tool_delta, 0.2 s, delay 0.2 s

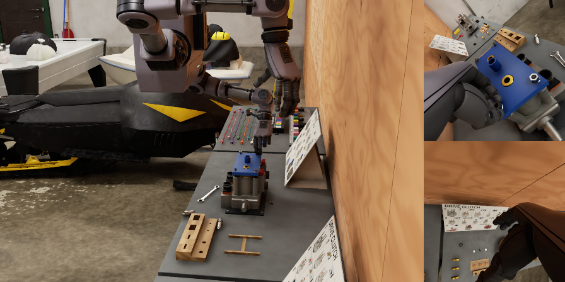R 145 301 1165, -35 89 29, 61 46 -65, 96, tips 15 -12 123, 26 105 124, 5 106 125, -16 106 122, -40 102 103. L 190 761 2001, 1 100 -1, 25 0 97, 8, tips 15 -34 124, 22 -60 126, 5 -54 125, -12 -41 57, -27 -38 52. Base. Camera 1753, -1 33 94, 100 2 0

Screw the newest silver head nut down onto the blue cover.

R500500500500500500500t500500500 L501500500500501501512t500505500i500496500m500490500r500501505l500501505 B500500500
